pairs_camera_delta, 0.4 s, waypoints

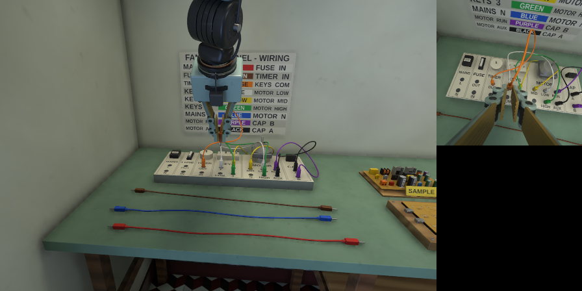R 6 -37 735, 3 61 79, 100 4 -7, 11. Base. Camera 416, 1 -93 -36

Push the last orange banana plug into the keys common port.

position x=-1 y=+80 z=-1 rotation rx=+0.0 ry=+1.0 rz=+3.2 grip=-11 | base forward=+0 left=+0 turn_left=+0.0
